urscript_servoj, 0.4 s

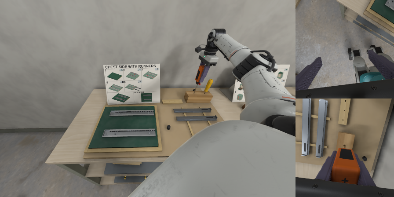R joints 89 73 -70 38 -105 101 -90, 386 -722 1007, 0 0 -100, 80 -60 0, 42. L joints 120 58 -84 119 -59 109 -112, 330 239 1146, 0 0 -100, 0 -100 0, 128. Torso joints 383. Base. Head -39 41. Camera 136 -53 1359, 59 -47 -66, -63 -78 0
servoj([1.5573, 1.2725, -1.2287, 0.6638, -1.8331, 1.7693, -1.5632]) # right
rq_move(172) # right
servoj([2.0931, 1.0101, -1.4610, 2.0834, -1.0351, 1.8942, -1.9611]) # left
rq_move(0) # left
set_torso([0.383])
set_base([0.000, 0.000, 0.0000])
set_head([-0.6765, 0.7197])

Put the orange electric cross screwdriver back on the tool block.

servoj([1.4290, 1.2951, -1.2300, 0.6958, -1.7488, 1.6711, -1.5427]) # right
rq_move(192) # right
servoj([2.0928, 1.0115, -1.4610, 2.0842, -1.0355, 1.8940, -1.9619]) # left
set_base([0.000, 0.000, 0.0004])
